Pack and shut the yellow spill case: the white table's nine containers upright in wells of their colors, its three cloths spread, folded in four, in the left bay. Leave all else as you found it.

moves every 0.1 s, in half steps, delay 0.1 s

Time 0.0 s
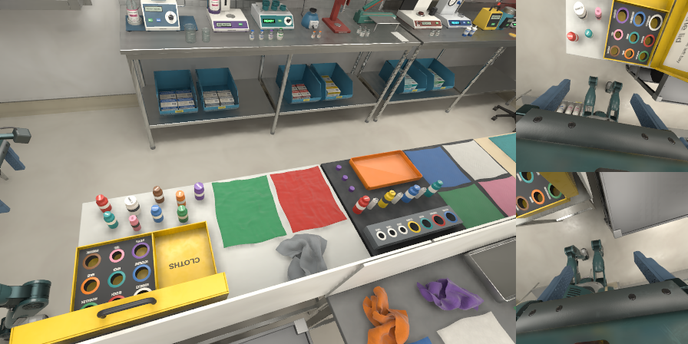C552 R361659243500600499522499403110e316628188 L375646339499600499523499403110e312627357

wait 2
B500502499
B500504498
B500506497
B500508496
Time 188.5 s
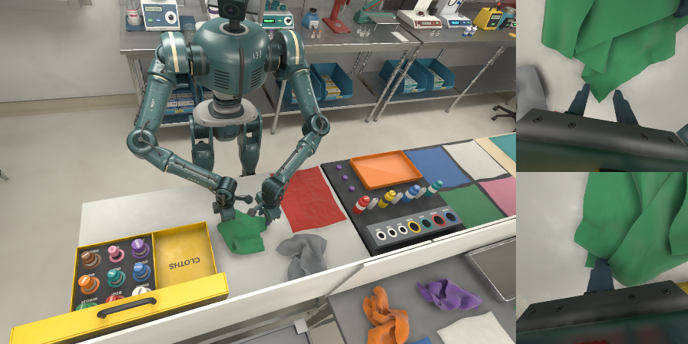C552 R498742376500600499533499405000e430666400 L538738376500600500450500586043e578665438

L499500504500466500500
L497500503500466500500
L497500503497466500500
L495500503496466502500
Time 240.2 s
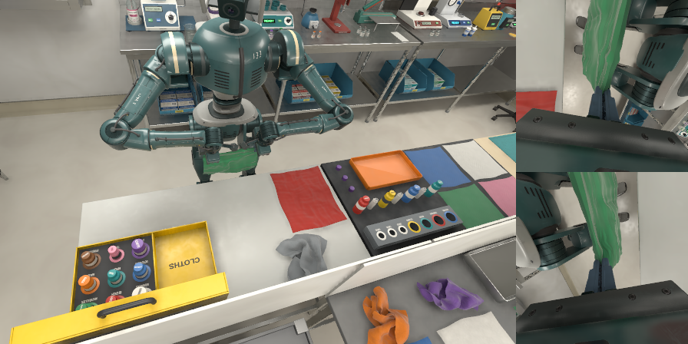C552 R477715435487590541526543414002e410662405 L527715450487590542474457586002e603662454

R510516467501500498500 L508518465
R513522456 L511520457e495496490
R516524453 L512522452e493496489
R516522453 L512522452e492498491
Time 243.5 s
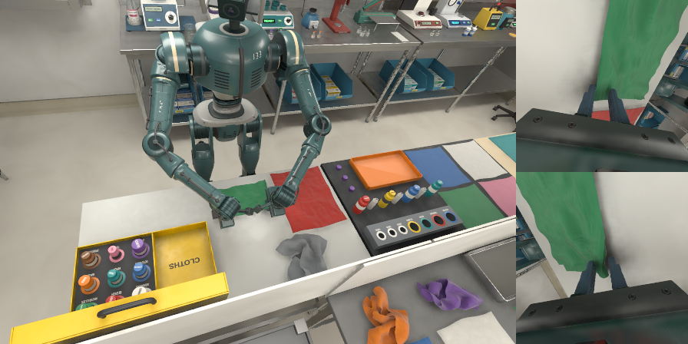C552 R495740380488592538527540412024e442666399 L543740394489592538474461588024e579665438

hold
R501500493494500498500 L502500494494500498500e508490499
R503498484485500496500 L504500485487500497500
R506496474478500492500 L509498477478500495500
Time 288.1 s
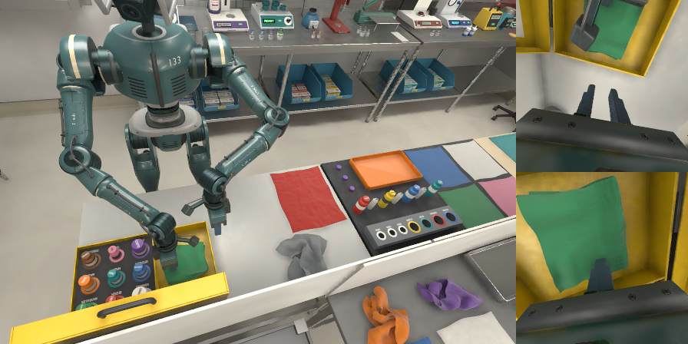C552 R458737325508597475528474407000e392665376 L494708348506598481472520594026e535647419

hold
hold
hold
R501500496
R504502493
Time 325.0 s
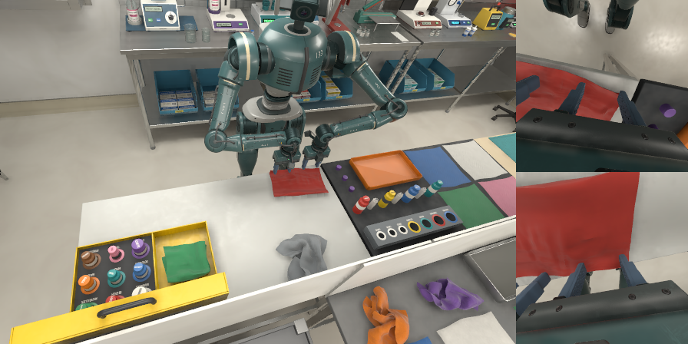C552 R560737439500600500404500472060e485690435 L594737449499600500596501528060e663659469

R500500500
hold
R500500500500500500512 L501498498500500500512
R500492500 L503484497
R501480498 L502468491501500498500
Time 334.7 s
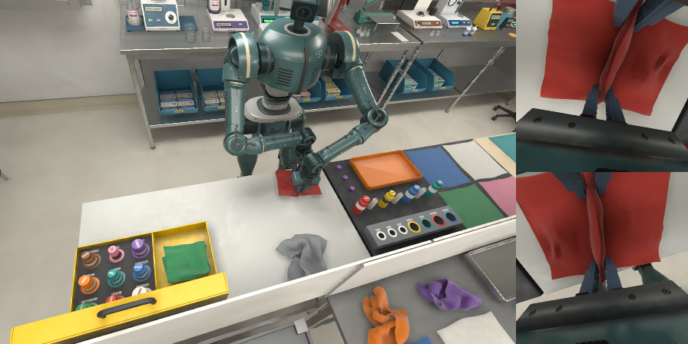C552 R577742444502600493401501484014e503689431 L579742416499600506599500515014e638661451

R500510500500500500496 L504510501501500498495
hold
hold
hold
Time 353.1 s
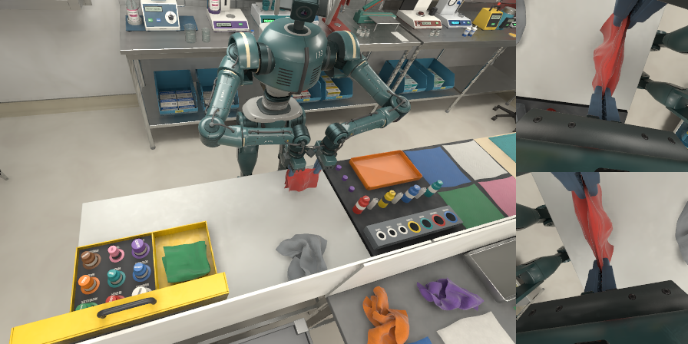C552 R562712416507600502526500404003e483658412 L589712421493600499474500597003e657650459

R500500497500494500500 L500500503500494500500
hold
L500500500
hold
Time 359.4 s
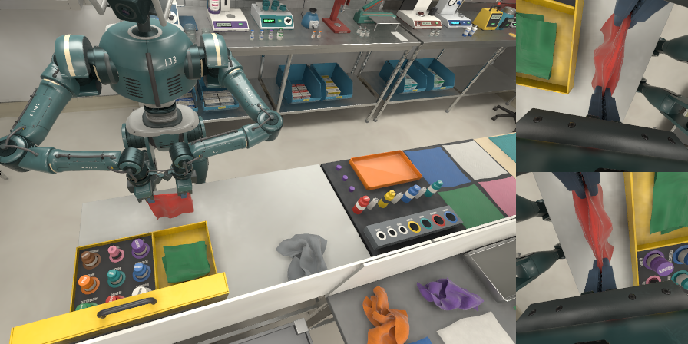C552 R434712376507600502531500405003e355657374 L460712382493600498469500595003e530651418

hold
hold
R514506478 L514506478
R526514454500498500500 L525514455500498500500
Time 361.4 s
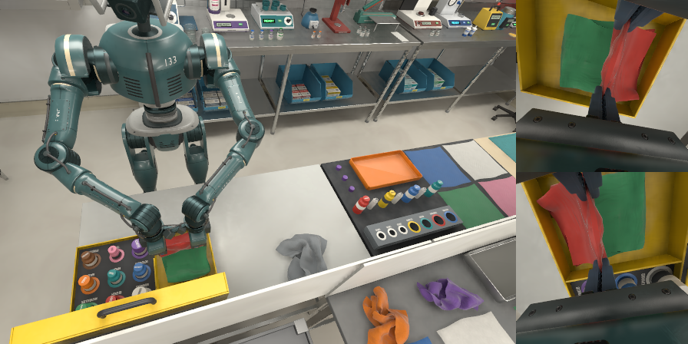C552 R450727336508600497532494406003e380660373 L476726342495600493467505594003e515655410

R508520475493500496500 L508520475491500498500
R508520475493500499500 L508518475491500498500
R507518477493500499500 L507518477494500498500
R507516482494500498500 L506516481494500498500
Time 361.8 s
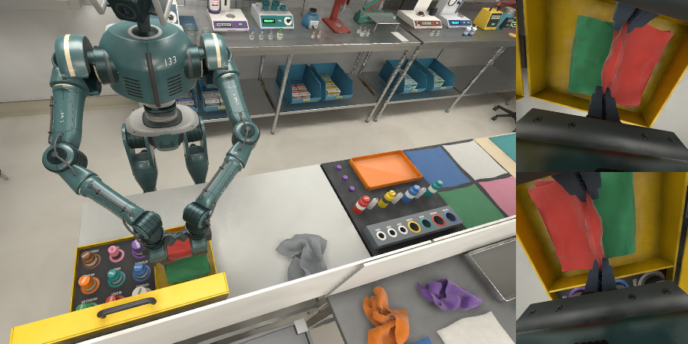C552 R452731329510599491532488406003e384661374 L478731336496599487468511594003e511657409

R504514485494500498500 L502514486493500499500
R503514487494498498500 L503514487493500499500
R502514488494498498500 L503514487496500499500
R503512490496500499500 L502512488496498499500
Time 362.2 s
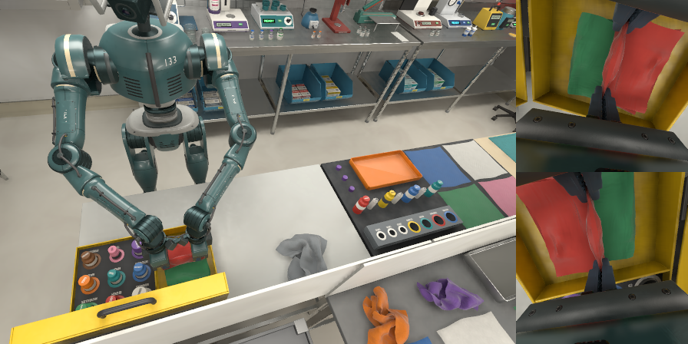C552 R453734326511598487533484407003e387663375 L479734333497598483468516594003e509659409

R502508494 L501506493
R500502497497500500500 L503502497497500500500
hold
hold
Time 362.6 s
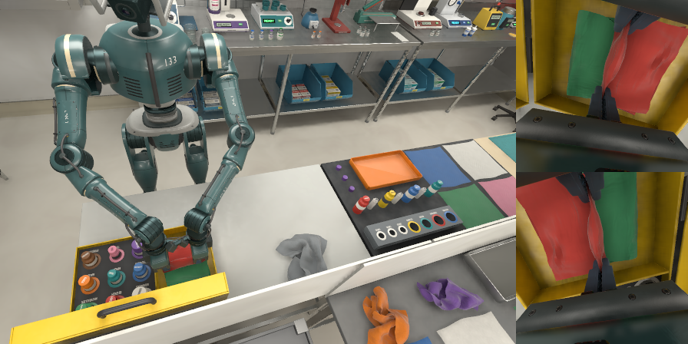C552 R453736325512598485532482407003e387663375 L479735332498598481468518593003e507659409

R500500500500500500510 L500498500500500500510
R501498498500500500517 L500496500501500498517
R501496496 L500496497
R502494494500500500511 L500496494500500500512
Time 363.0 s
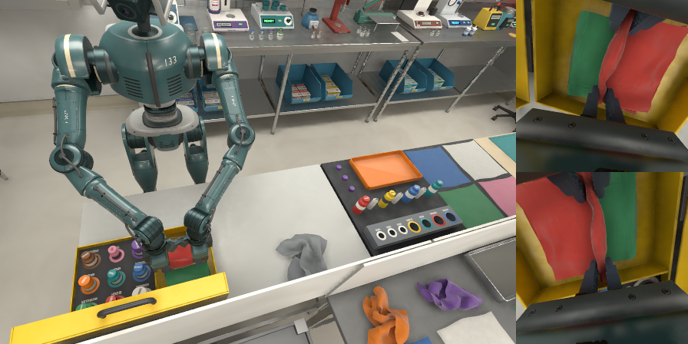C552 R453735325512598485532482407019e387663375 L479735332498598481468517593018e507659409

R502494491 L502494491
R503494490498500499500 L505494488497500500500
R504496485496500499500 L504496485494500498500
R506496481493500499500 L504496480491500498500
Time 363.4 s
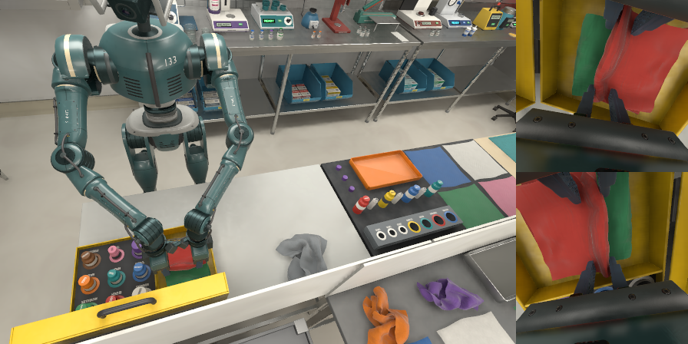C552 R454734323512598484532481407026e388662375 L480734330498598480468519593026e506659408

R507494480491500498500 L505494478493500499500
R505492478493500496500 L505490478493500499500
R507486480493500496500 L504486480491500498500
R504480483493500499500e501484493 L504480483493500496500
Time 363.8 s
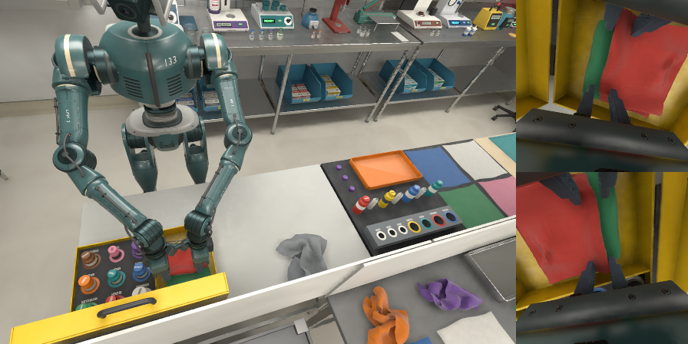C552 R455733319514597479532476408026e390662375 L481732326499597475468523592026e505658407

R503472487 L506474487
R502466491498500499506 L504466493500500500506
R499458504503500500500 L499458504502500501500
R494452513506500502516 L497454516506500502516e525468498
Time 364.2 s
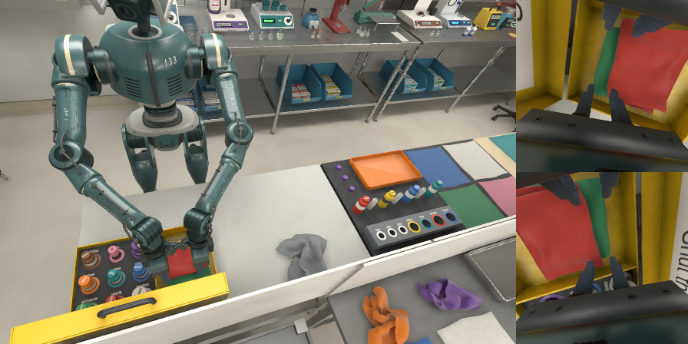C552 R456726316514596476532473409031e390658374 L482725323501596472469527591032e506656407

R491452526510500503500 L495454527510500503500e527468499
R484456534513502503516 L497454534512500502515e530474505
R482462534512500502500 L499462538512500502500e530482507
R482470527510500503500 L500470534512500502500e525488511
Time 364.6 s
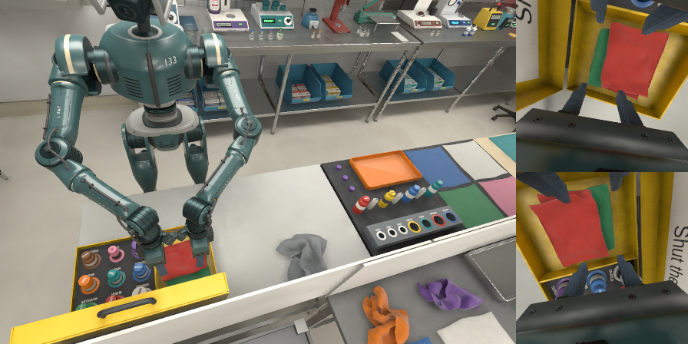C552 R453716322512598483532480407056e384654371 L481715329499598479469520593056e512650407

R490484515 L500484521
R498494506
hold
hold
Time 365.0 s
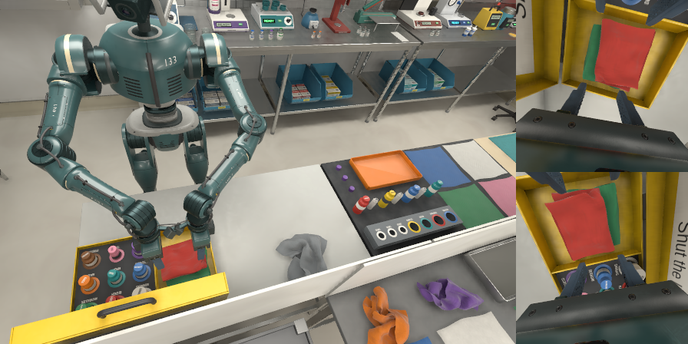C552 R451713325511598487532484407056e381653371 L481712333498598483468516594056e515648409

hold
hold
R499500502501508498486 L500500503500492503486
R497498503503516497500 L499498504502484504500
R495496506504524495500 L502496507500476506500
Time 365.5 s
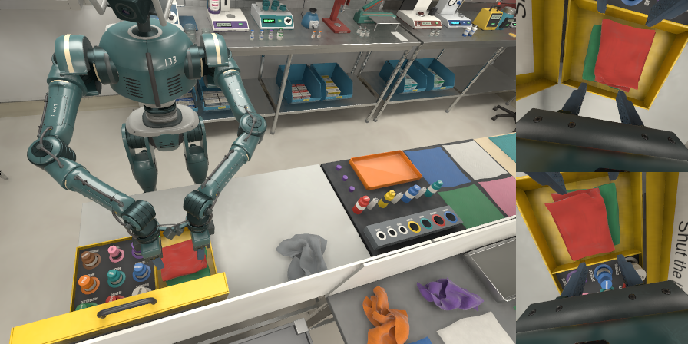C552 R451713325511599487530484406050e381653371 L481713333497598483466515593050e516648409

R492496509504532495500 L501496508500470506500
R492496509504536495500 L501496511500468506500
R492494509505536494500 L501496511502466507500
R491494508505536494500 L501496511502466507500
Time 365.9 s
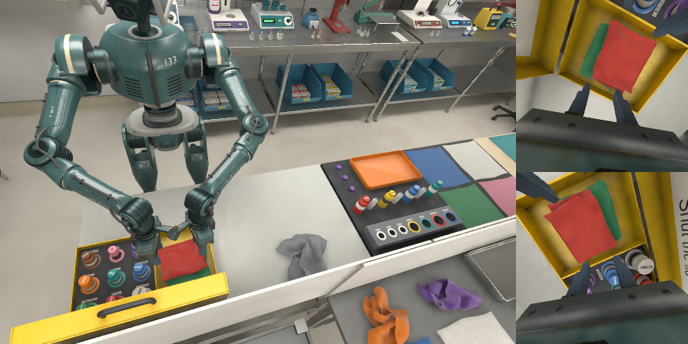C552 R450712327512598487511486402042e378654371 L481712334497598483450513585042e518649410

R491496508505536494500 L501496511500466506500
R492496509504536495500 L502496510500466506500
R492494509504536495500e486498498 L501496511501468508500e515496507
R494494508505536494500e486496498 L500496513501468508500
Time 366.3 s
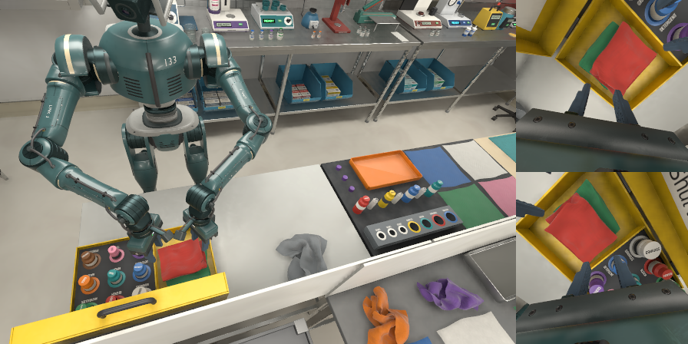C552 R448711329513598487480490402042e374655371 L481711337496598483427509568042e520649411

R492494506505536494500 L502494510500466506500
R492494509505536494500 L501494508500466506500
R492494509505534494500 L501496511502468507500
R491496508505534494500 L502496513502468507500
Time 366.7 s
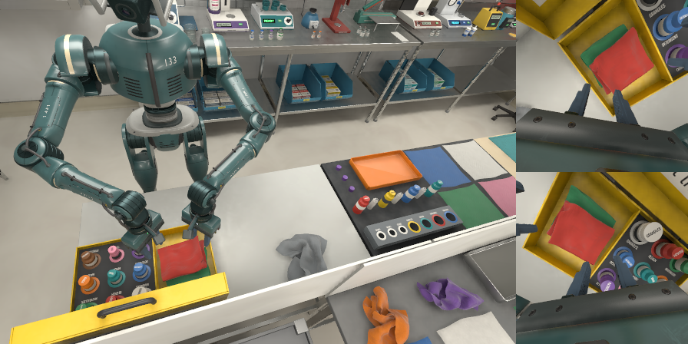C552 R446710330514598487454495411042e371655371 L481710339495598482412504547042e523649413

R492496509504536495500 L501496511502466507500
R492496509505536497500 L499496510500466506500
R494494508505536494500 L501496511500466506500
R491494508505536494500 L501496511499466507500
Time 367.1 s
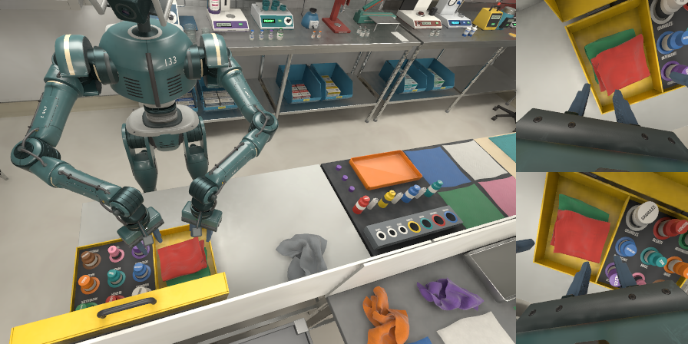C552 R444709332515598487433500426042e369656371 L481709342494598482403499524042e525650414

R491494508505536494500 L501494511501468508500
R492496509505536494500 L501494511502468507500
R494496508504536495500 L502496510502466507500e509496505
R491494508504536495500 L502496510500466506500
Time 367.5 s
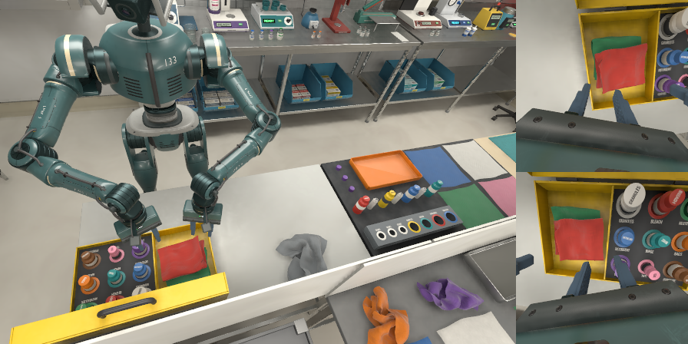C552 R443708334516598487415507447042e366658372 L482707344493598481400493499042e528651416

R491494508505534494500 L499496510500468506500
R495496506504526495500e492498501 L501496508500476506500
R497498503503518497500 L500498506500484503500
L502500501500492503500
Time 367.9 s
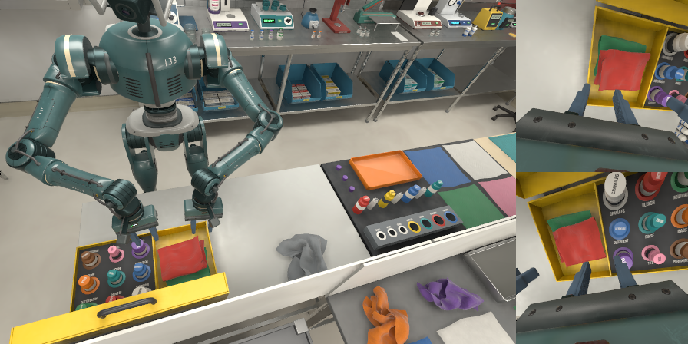C552 R441707336516598486405512470042e363659373 L482707346493598480403488477042e529651418

R499500502
L500500500500500500500
hold
hold
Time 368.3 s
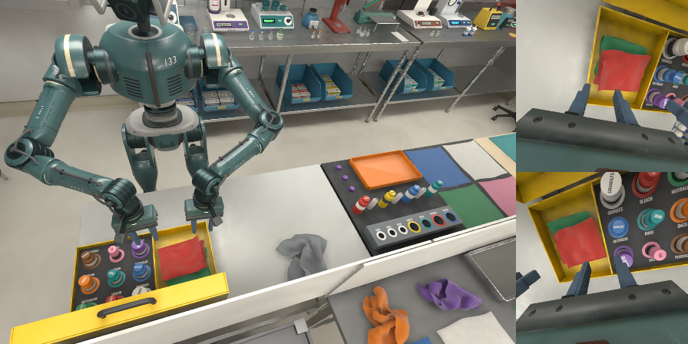C552 R441706336517598486405512473042e363659373 L482707347493598480405487473042e530651418

B500501500
B500504500
B500507500
B501510500
B501513500
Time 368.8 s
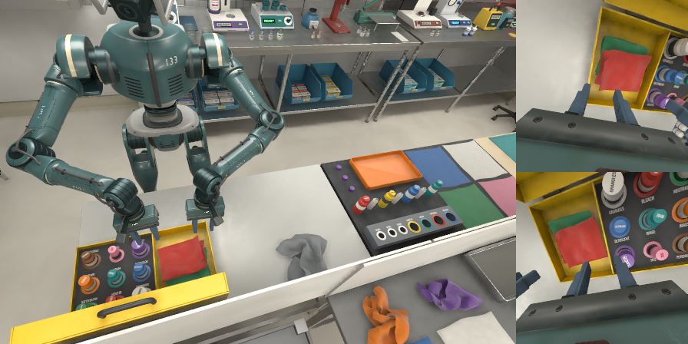C552 R442706336517598486405513473042e364659373 L483707347493598480405488473042e531651419

B501516499
B501518499
B501521500
B501523500
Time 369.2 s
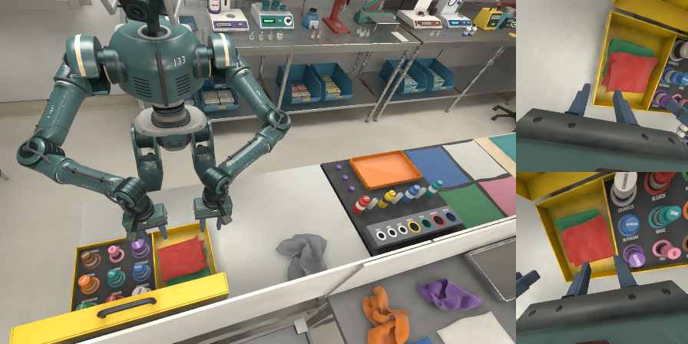C552 R447706338517598486404512473042e370659375 L488707348493598480404488473042e537651420

B501525499
B501528499
B501530500
B501531500
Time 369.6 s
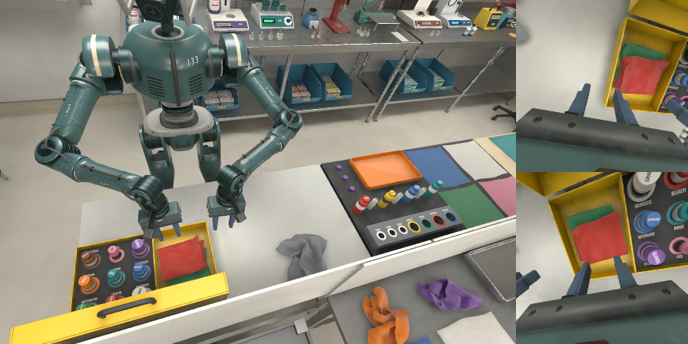C552 R459706340517598486404513473042e381659377 L500707351493598480404488473042e548651422

B502533499
B502535499
B502536499
B502537499
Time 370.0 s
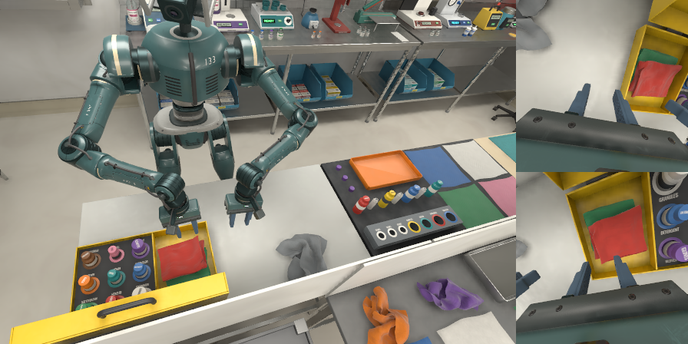C552 R471706343517598486404513473042e395659381 L512707354493598480404488473042e562651425

B502538499
B501539499
B501540499
B502540499
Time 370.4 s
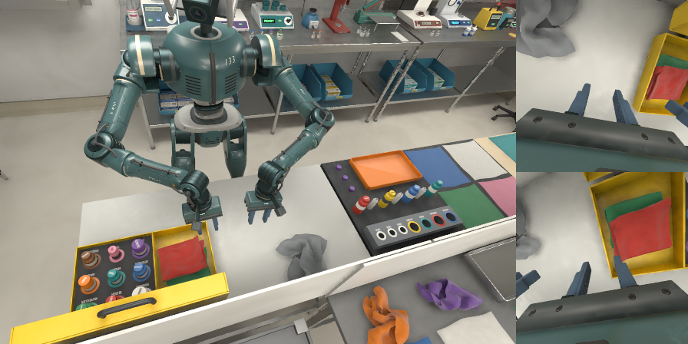C552 R488706347517598486404512474042e410659385 L529707358493598480404488474042e578651429

B502540500
B502539500
B502539499
B502539499
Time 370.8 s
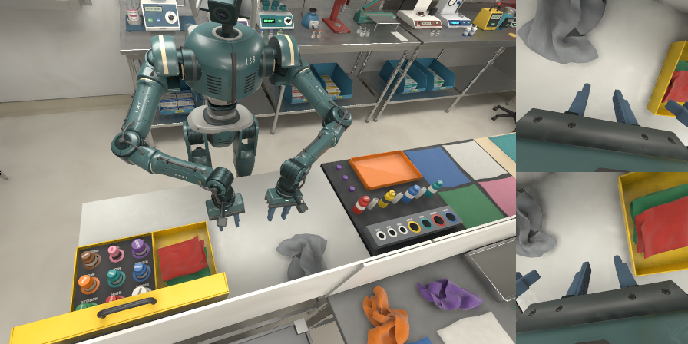C552 R505706351517598486404512474042e427659389 L546707362493598480404487474042e595651433

B502538499
B502537499
B502536499
B501535499
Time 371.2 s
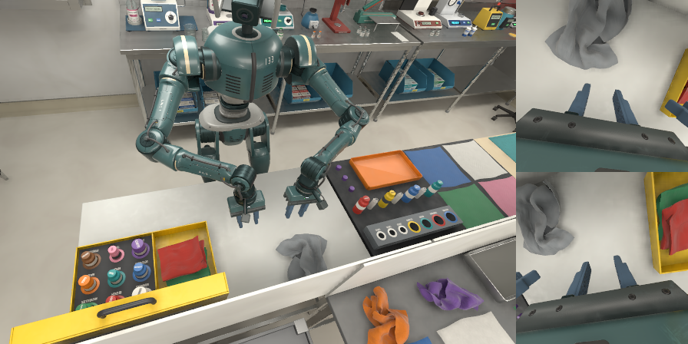C552 R521706355516598486404512474042e443659393 L562707365493598480404487474042e611651436

B501533499
B501531500
B502529500
B502527499
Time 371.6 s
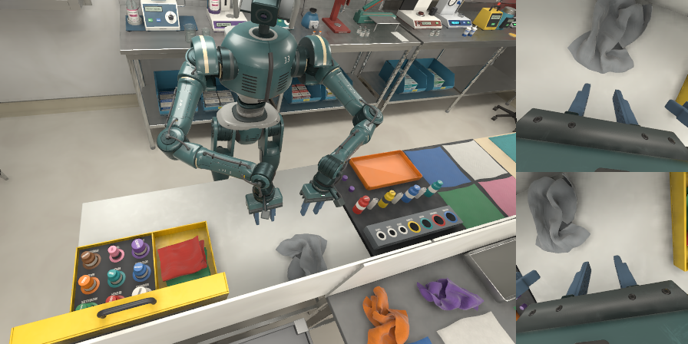C552 R535706359516598486404512474042e457659396 L576707368493598480404487474042e625651439

B501525499
B501523500
B501520500
B501517499
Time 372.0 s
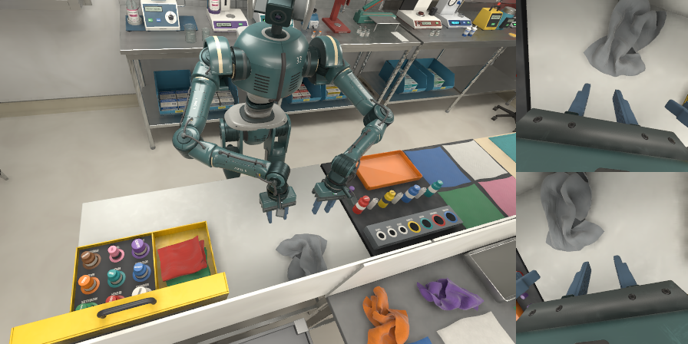C552 R544706361516598486404512474042e468659399 L585707370493598480404487475042e635651442

B501515499
B500512500
B500509500
B500506500
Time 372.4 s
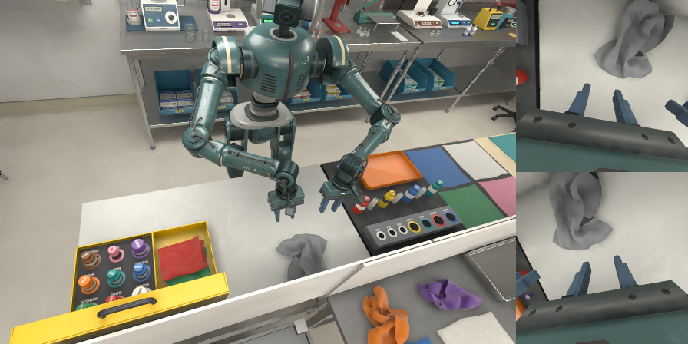C552 R552706362516598486404512475042e474659400 L593707372493598480404487475042e642651443

B500504500
hold
hold
hold
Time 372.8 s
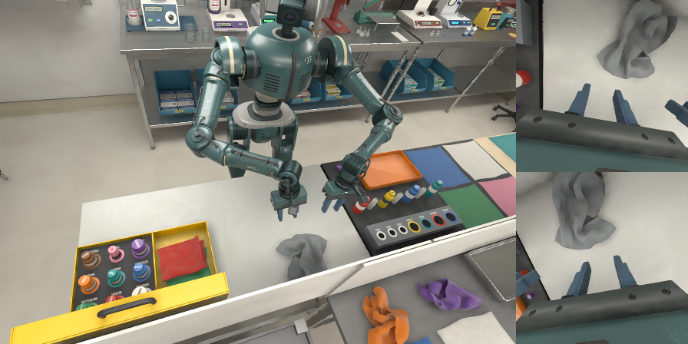C552 R553706363516598486404512475042e476659401 L595707373493598480404487475042e644651443

R501510496499496502500 L500508494498506499500
R503520490497490500500 L498520490498514499500
R504530485496484502500 L496532483497522497500
R506538481495480503500 L495538478495528496500
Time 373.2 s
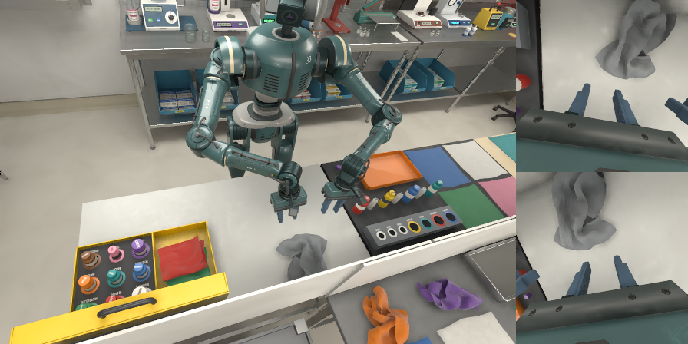C552 R554708362517598485405512471042e476659401 L594709372492598479403488480042e643652443

R508542481495478503500 L494540476495530493500
R510542479493478502500 L494540476497532495500
R508542478493478502500 L494540476495532496500
R507542480493476502500 L497542476494530495500
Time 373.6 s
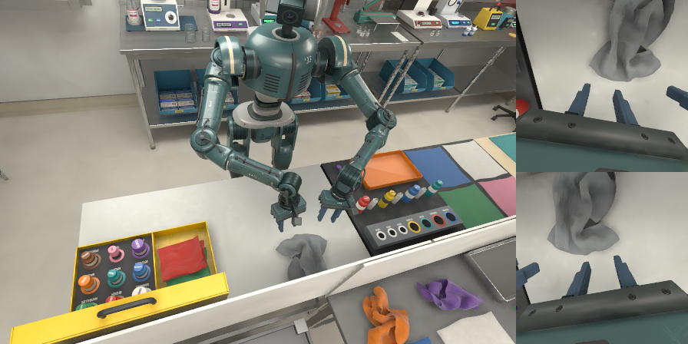C552 R555717357517597484410508456042e480662402 L593717367492597478400492502042e638655441

R507542480493476502500 L495542478494530495500
R507542480493478502500 L494540476495530496500
R508542481495478503500 L494540476495532496500
R507540482495480503500 L494540476495530496500
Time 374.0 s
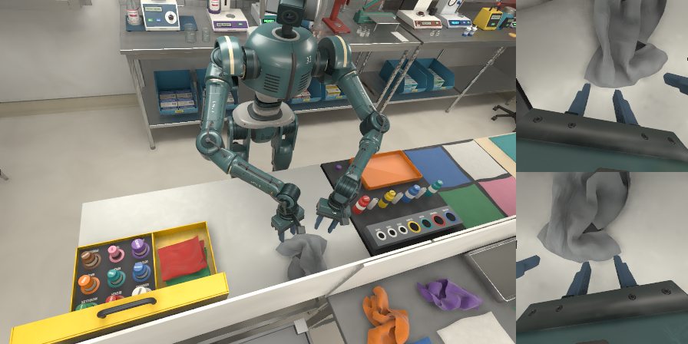C552 R557725353518597482418504443042e484664402 L592725362490597477403495522042e633658439

R507532485496484502500 L496530483495522496500
R503520490497490500500 L496518489497516497500
R501508496497494500500 L500510494
hold
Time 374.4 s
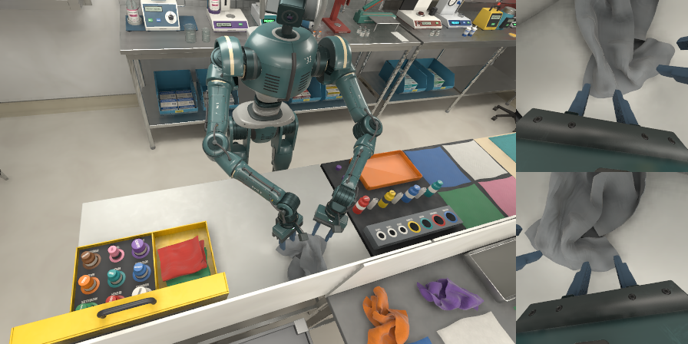C552 R558733350518596481427501431042e488666403 L591733358489596476409500542042e627661437

hold
hold
R500506500 L500504500498500499500
R500512500498502499500 L500512500497500500500
R499520502495502496500 L499520502496500502500
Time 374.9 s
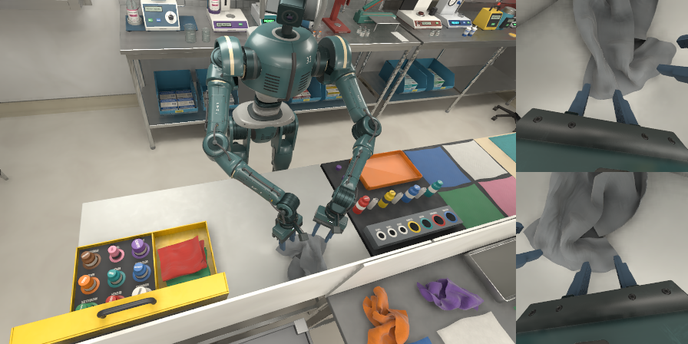C552 R558734349519596481428500431042e488666403 L591734357489596476409500542042e626662437

R499524502494500495500 L499524502495500503500
R499520502 L499520502495500503500
R500514500498500499500 L500512500496500502500
L501506498
